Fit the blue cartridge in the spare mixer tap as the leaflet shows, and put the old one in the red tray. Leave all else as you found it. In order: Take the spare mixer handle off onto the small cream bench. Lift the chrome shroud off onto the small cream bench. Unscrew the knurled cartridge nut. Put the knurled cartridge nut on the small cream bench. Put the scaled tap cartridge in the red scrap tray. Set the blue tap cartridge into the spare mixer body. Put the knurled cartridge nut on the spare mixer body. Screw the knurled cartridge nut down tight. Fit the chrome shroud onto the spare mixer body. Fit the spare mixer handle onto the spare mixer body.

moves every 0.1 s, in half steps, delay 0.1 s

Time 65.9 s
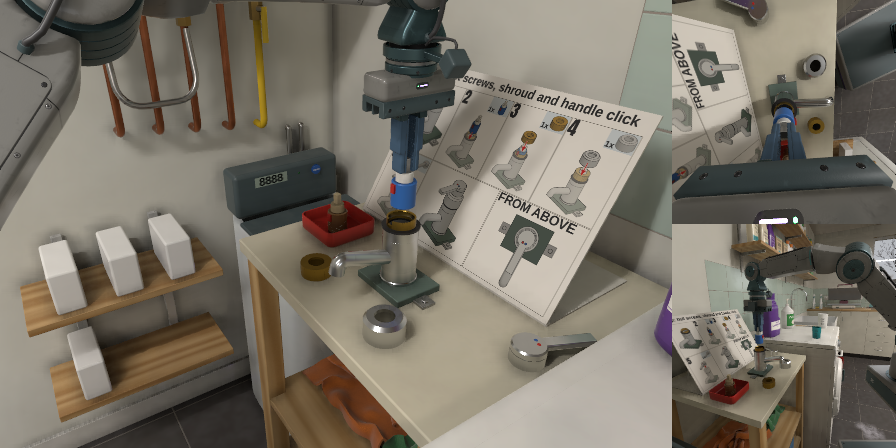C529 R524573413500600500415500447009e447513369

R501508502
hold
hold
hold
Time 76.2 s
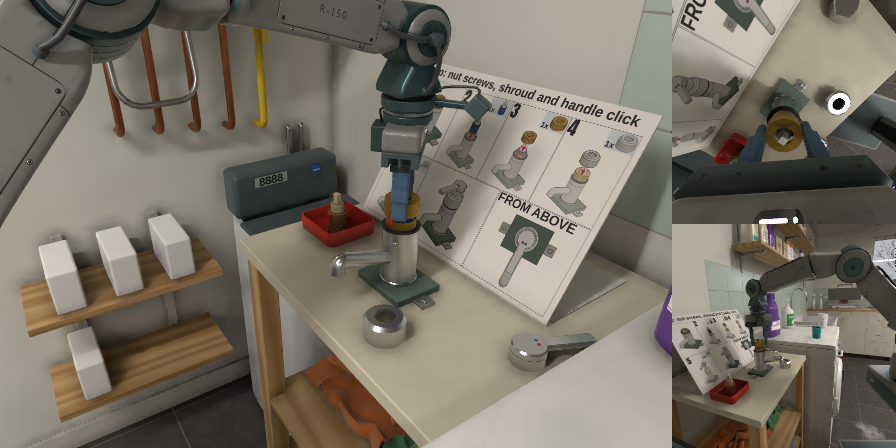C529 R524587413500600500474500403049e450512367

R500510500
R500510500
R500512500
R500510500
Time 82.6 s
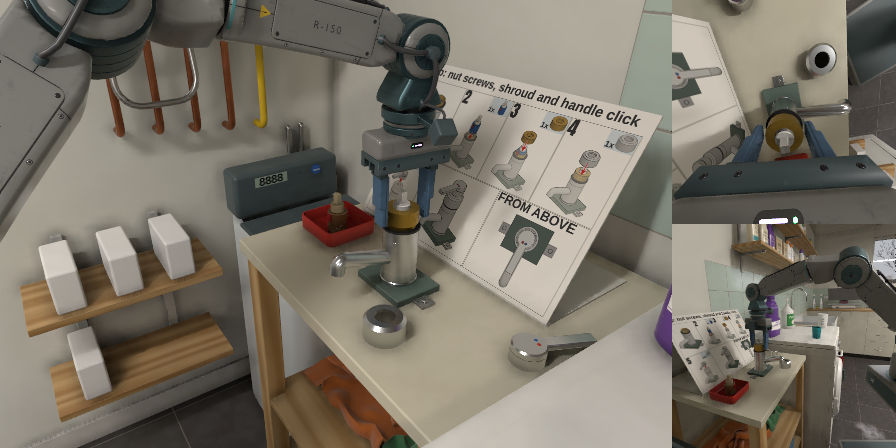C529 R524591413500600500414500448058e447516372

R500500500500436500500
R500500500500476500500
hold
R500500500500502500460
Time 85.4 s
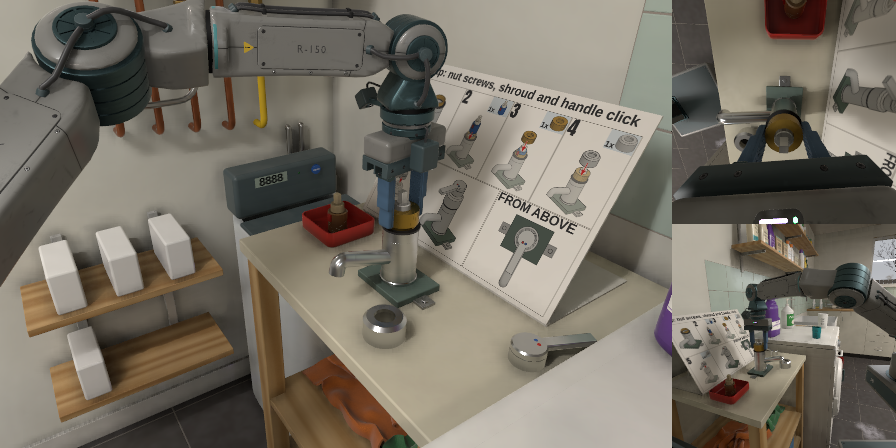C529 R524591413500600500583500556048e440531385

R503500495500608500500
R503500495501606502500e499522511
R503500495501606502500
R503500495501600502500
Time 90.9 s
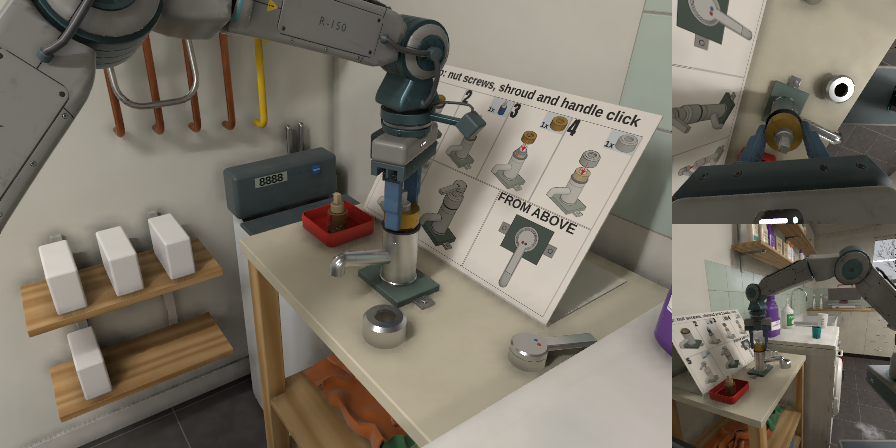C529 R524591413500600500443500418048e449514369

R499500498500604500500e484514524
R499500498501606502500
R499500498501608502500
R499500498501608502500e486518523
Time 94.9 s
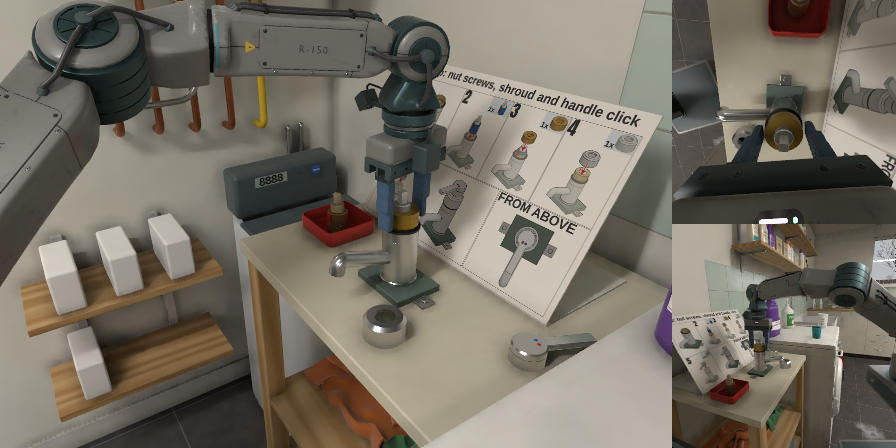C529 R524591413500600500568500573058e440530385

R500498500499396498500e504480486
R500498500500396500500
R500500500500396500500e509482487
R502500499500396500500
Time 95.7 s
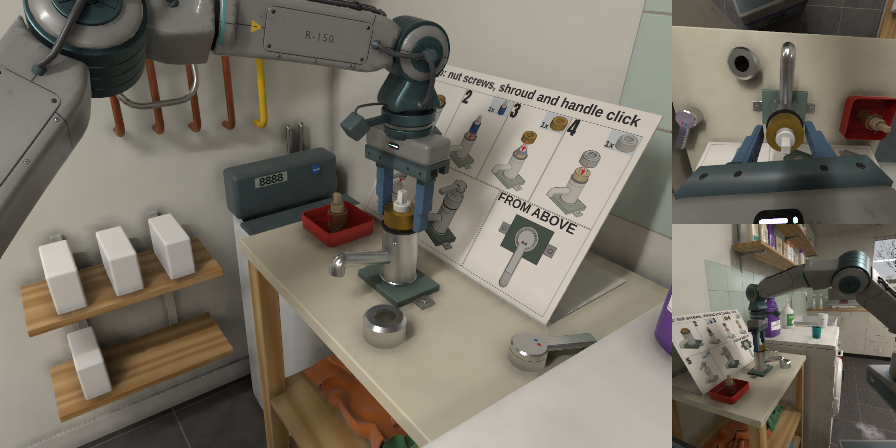C529 R524591413500600500428500570058e443522378

R500500500500396500500e511486482
R500500500500396500500
R500500500499396498500
R500498500499396498500e511486482
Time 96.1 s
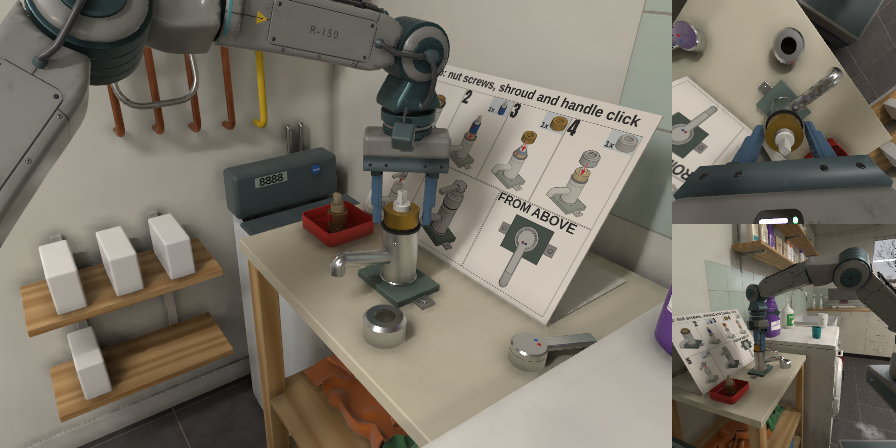C529 R524591413500600500400500500058e445518374

R500500500500396500500
R500500500500396500500
R500498500500396500500e511488482
R500500500500396500500
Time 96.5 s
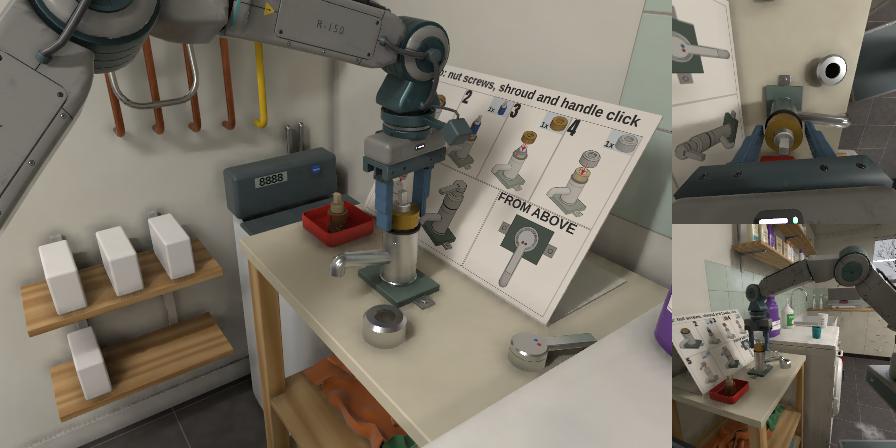C529 R524591413500600500436500423058e449514369

R498500501502406499500
R500498500502444499500
hold
hold
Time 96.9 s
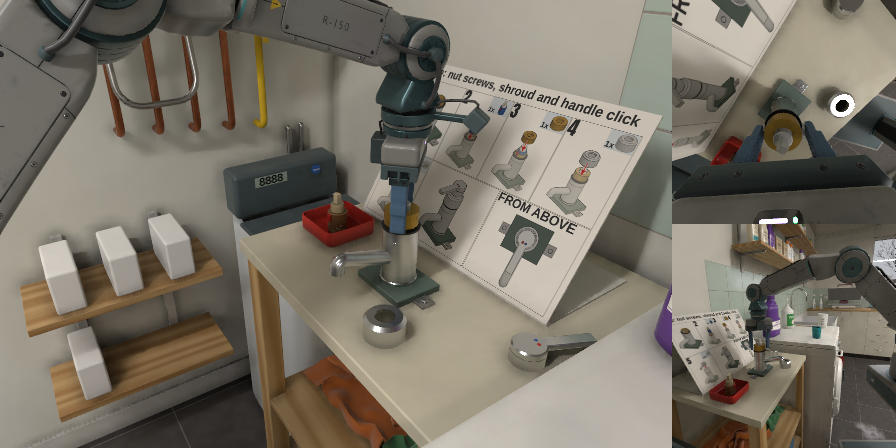C529 R524591413500600500475500403058e451513367

R499500498500500500460
R499500498500500500460
R500500500500500500460
R499500498500500500490
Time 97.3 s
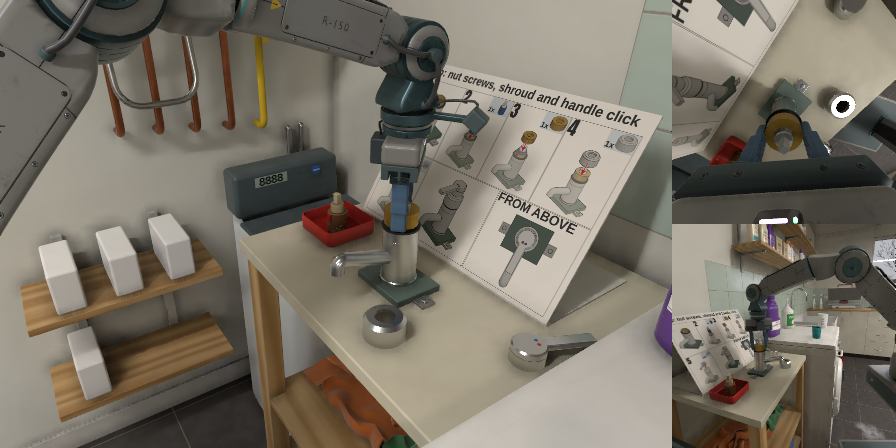C529 R524591413500600500475500403048e451513366

R499500498500510500490
R499500498500550500490e489508514
R499500498500588500500
R499500498500604500500
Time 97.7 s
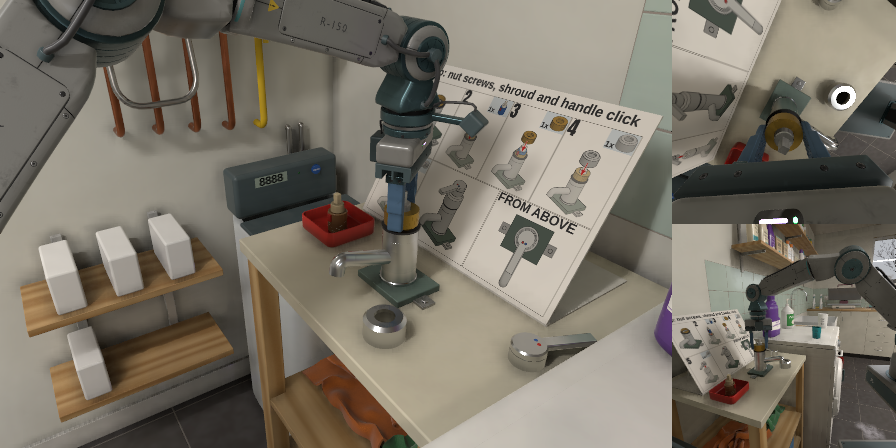C529 R524591413500600500453500412048e450513368

R499500498498606501500
R499500498499606502500e486516523
R499500498501606502500
R499500498499606502500
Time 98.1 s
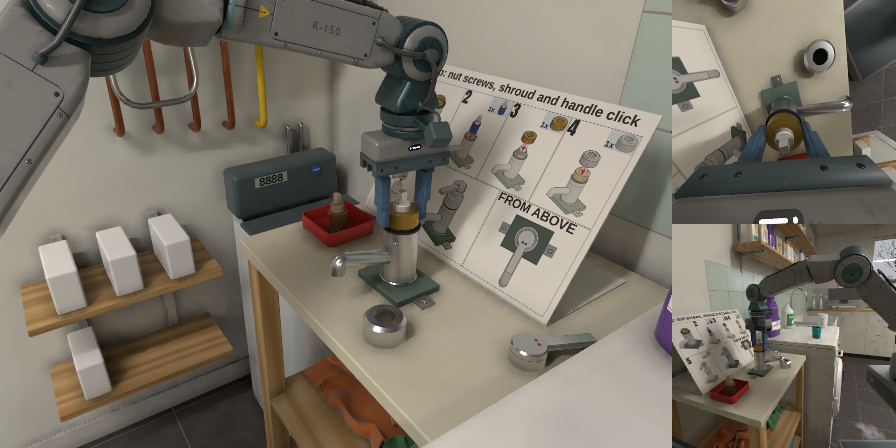C529 R524591413501600500404501471048e447516372

R499500498499606502500e488520522
R499500498501606502500
R499500498501606502500
R499500498501606502500e491522519
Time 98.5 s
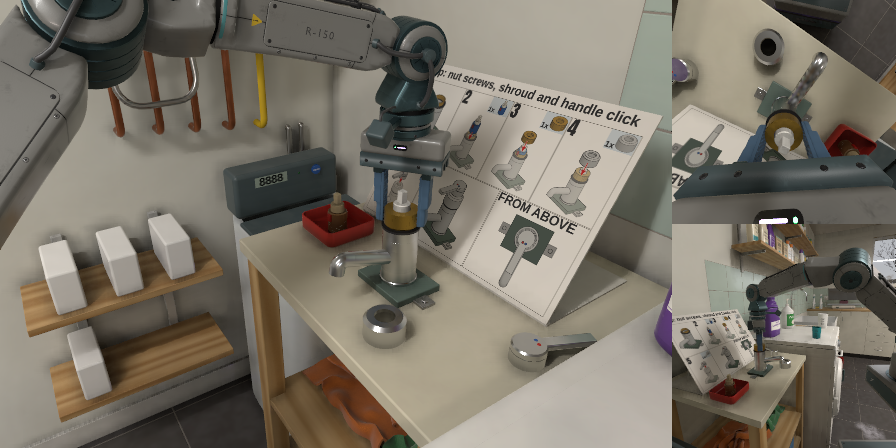C529 R524591413501600500417501556048e443520377

R501500498501606502500
R501500498501606502500
R501500498501606502500e493520519
R501500498501606502500
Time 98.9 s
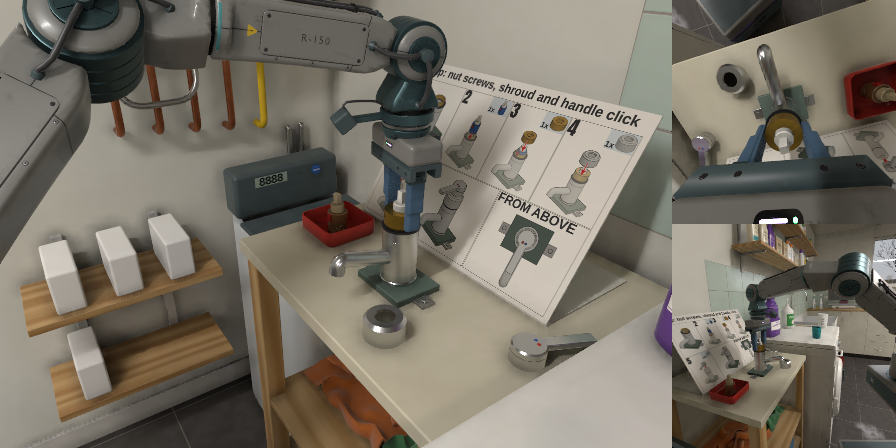C529 R524591413501600500472501596048e442523380

R501500498501606502500
R501500498501606502500e494522514
R501500498501606502500
R501500498500606500500
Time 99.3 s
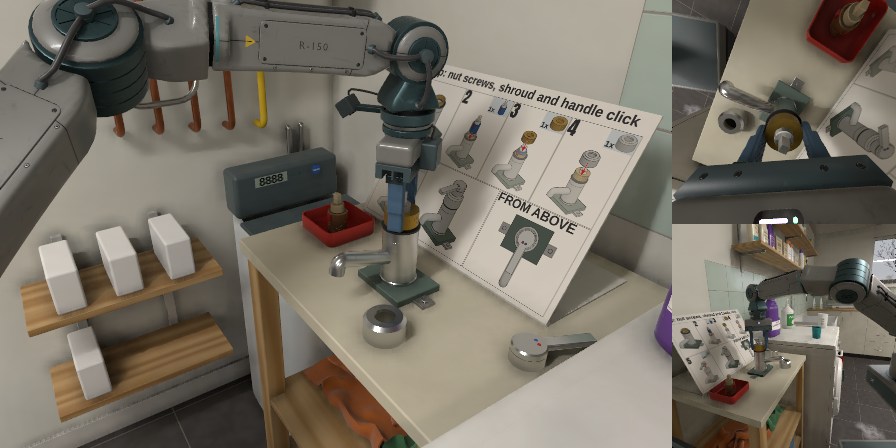C529 R524591413500600500556500583048e440529384

R501500498500606500500e494524514
R501500498500606500500
R501500498500596500500
R501500498501558502500
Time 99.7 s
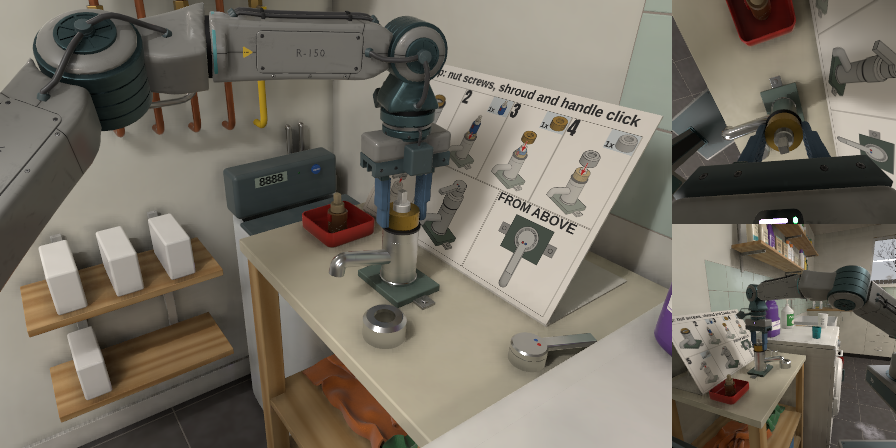C529 R524591413500600500596500529048e439532386

hold
hold
R501500498500502500500
R501500498500518500500
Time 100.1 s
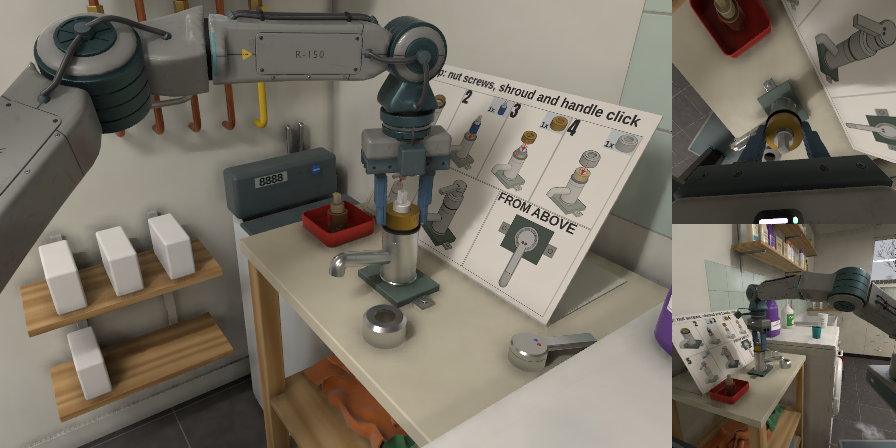C529 R524591413500600500599500512048e439533387

R501500498501532502500e502512506
R501500498501538502500
R501500498501538502500
R501500498501538502500
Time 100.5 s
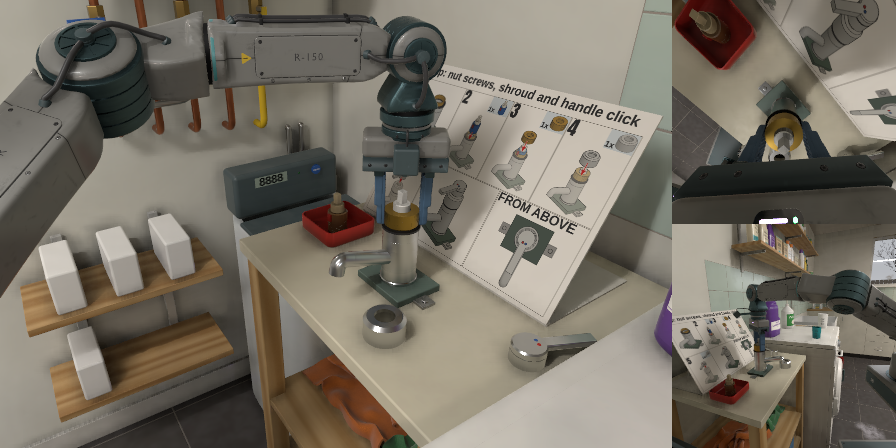C529 R524592413501600500599499485048e438535388

R501500498501538502500
R501500498501538502500
R500500500500498500500
hold
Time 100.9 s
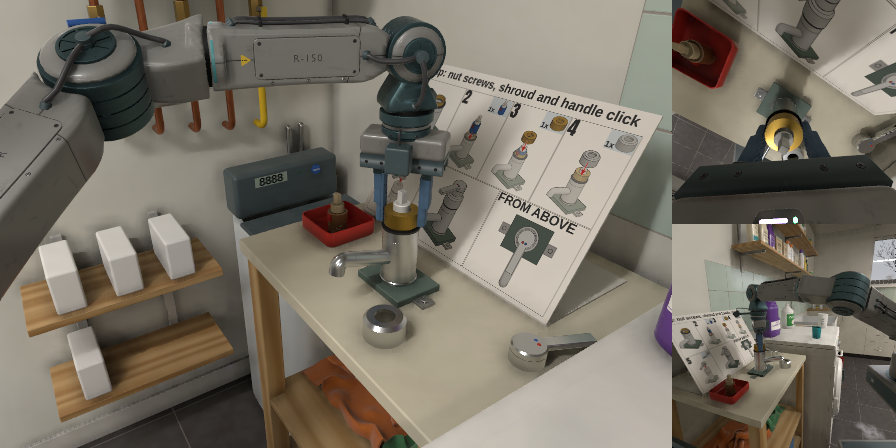C529 R524592413501600500595499469048e438536388

hold
hold
hold
R502500499500498500520
hold
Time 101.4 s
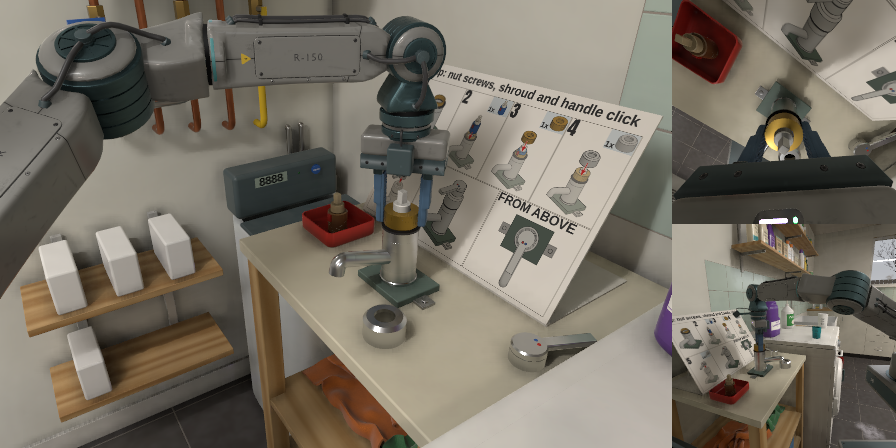C529 R524592413501600500596499472053e438535388

hold
hold
hold
R499486498
R499470498500502500500
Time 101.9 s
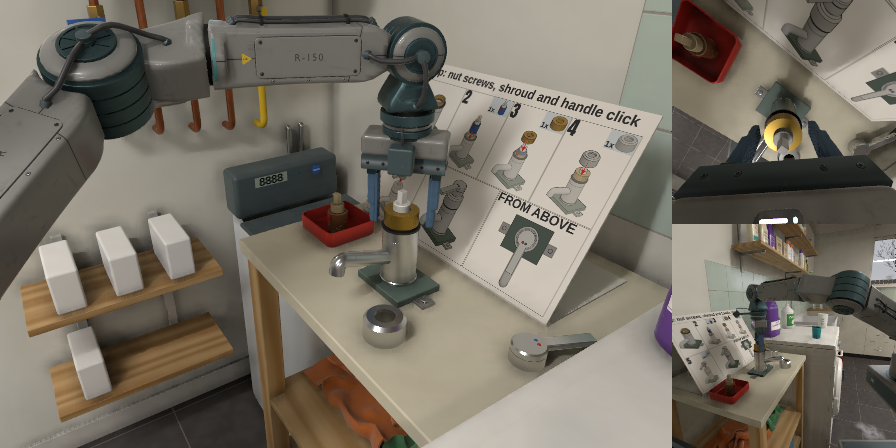C529 R524591413501600500596499473068e438535388

R495460489503506497500
R489462476507510494500e465476496
R481478458516518485500
R477498442527528473500
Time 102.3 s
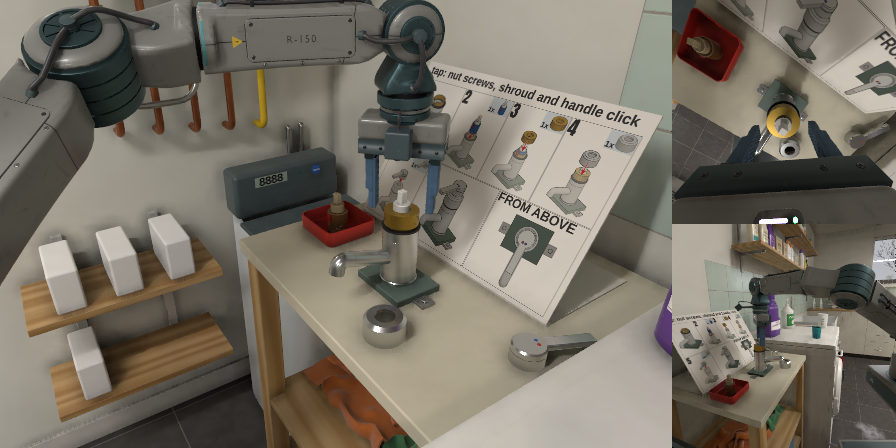C529 R523584410503600502595498469068e435531387

R471514429536534468509e384458489
R471526423544538466500e390464483
R475540424549538467505e409466475
R476550428551536468500
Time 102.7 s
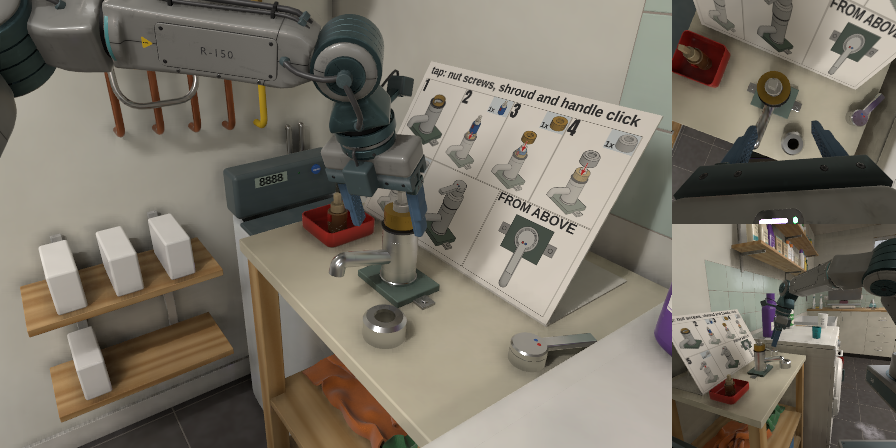C529 R517586397528593525584490446077e413522384

R484562440548532473500e479464471
R493570454538526480500e512494498
R500564473525516486500e522530525
R505548490512508492500
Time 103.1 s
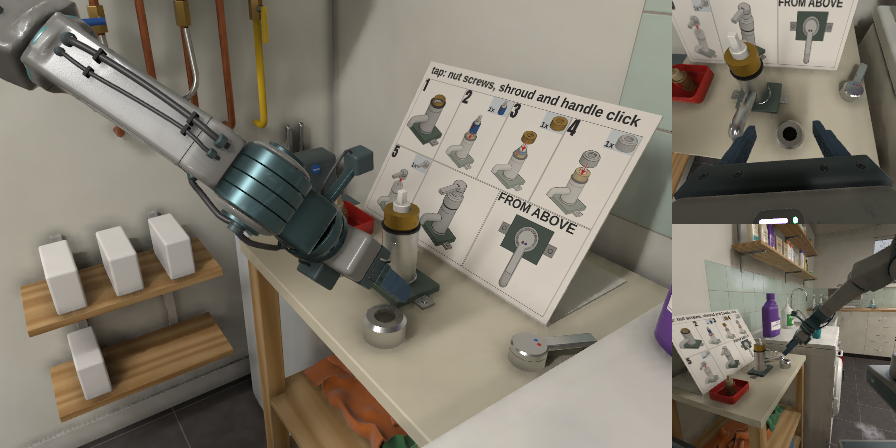C529 R514601384554570546566498425081e408519382

R504528499
R502512501
hold
hold
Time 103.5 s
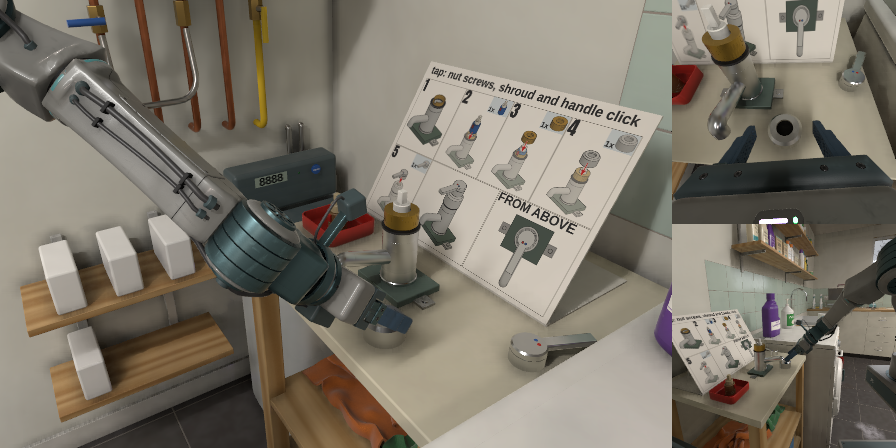C529 R515606383557567547565499424081e410523384

hold
hold
R506512505500500500497
R511526509500500500496
R514534512501500502500
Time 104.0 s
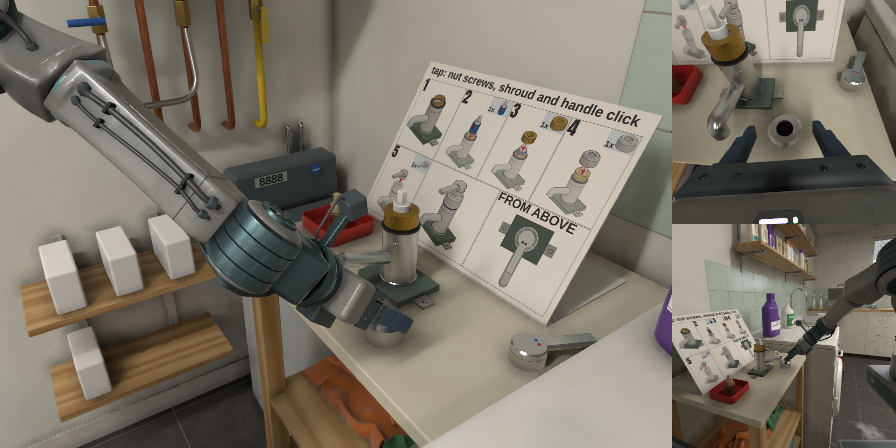C529 R515608384557568547565499424077e412525386

R514532511
R511530507
R506526507
R503514503
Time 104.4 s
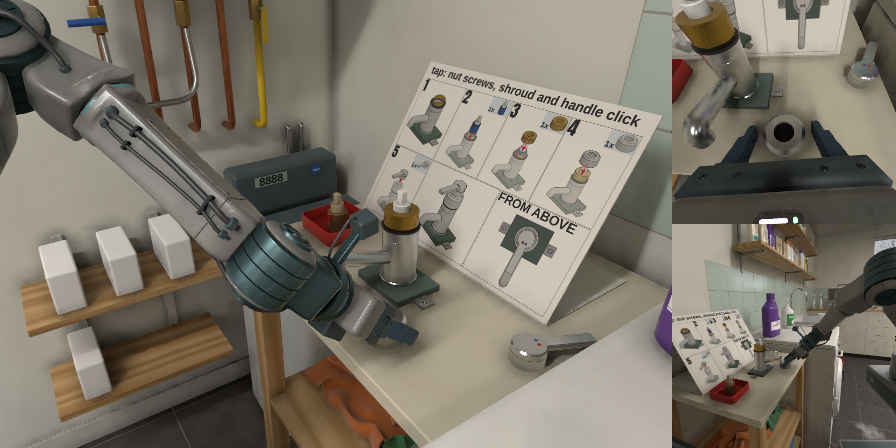C529 R518614386556568547565500424077e415529388

Re500510506
hold
hold
hold
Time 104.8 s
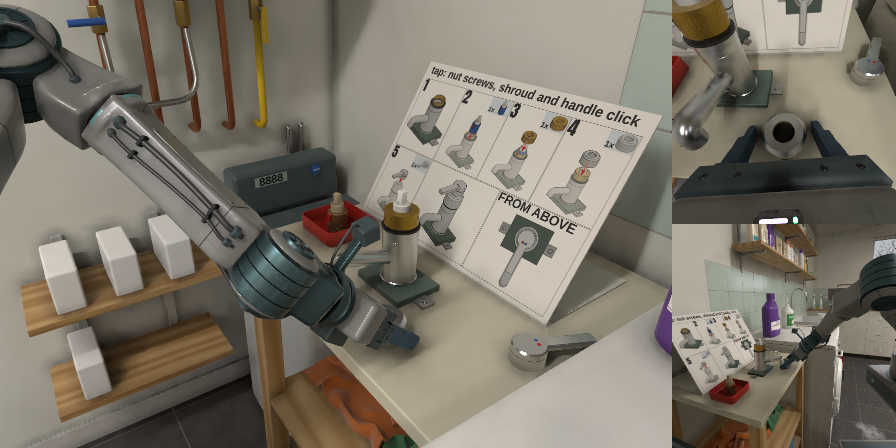C529 R518616386556568548565500424077e415531390

R500500500500500500460
R500500500500500500460
R500500500500500500460
R500500500500500500490
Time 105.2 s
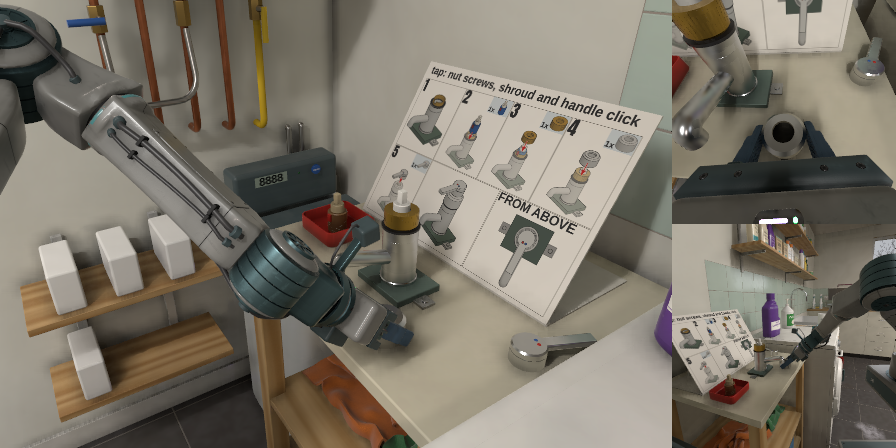C529 R518616386556568548565500424056e415531390

R500500500500500500490
R500500500500500500490
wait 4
R500478500
R500454500
R501428504e479444465
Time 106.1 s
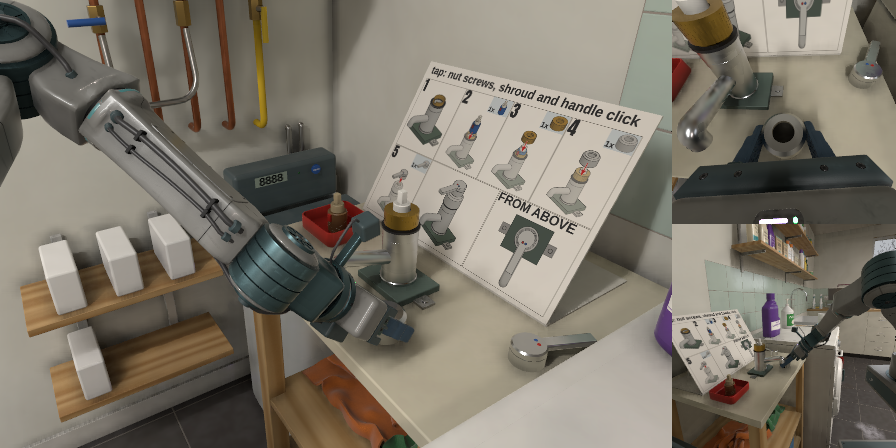C529 R518611386556568548565500424056e414527387

R503410511500498500500e474436456
R506400525500494500500e472432448
R508398535502494499500e476438447
R514404548502494499500e481452456
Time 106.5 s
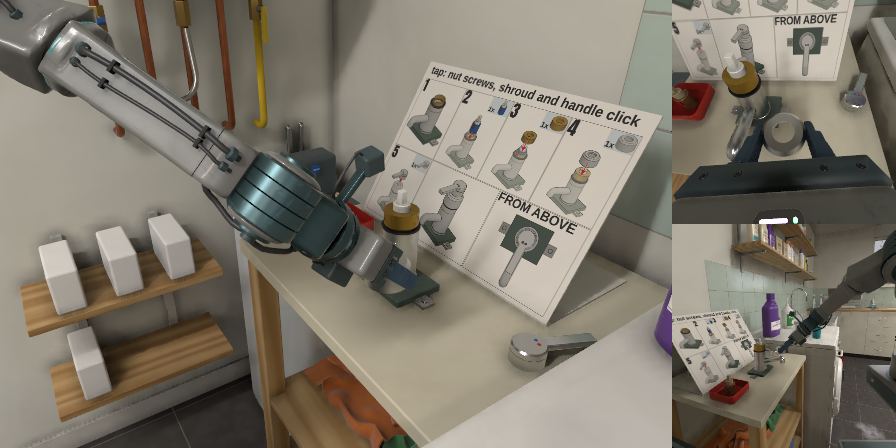C529 R519591391554568549567500426056e408513377

R516410560500494500500e487468470
R520422573500494500500e494486487
R522436581e502500501
R521464577502496499500e510514514
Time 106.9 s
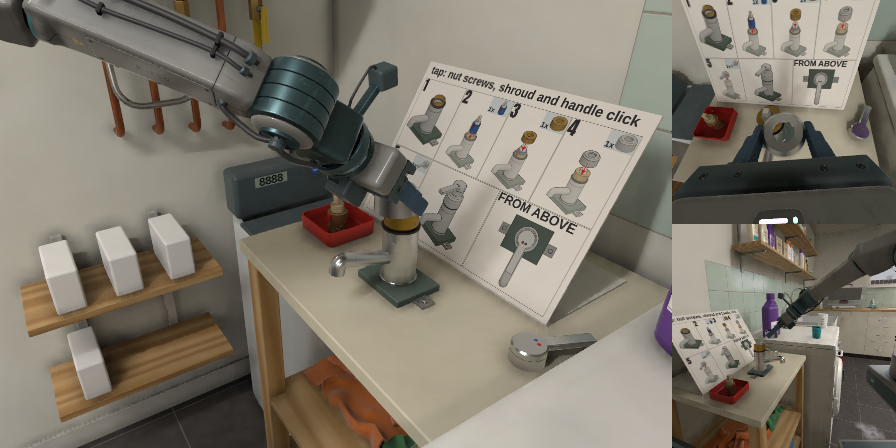C529 R522575404552568551570500428056e407509373

R517494564
R510528541
R505548517
R501550502
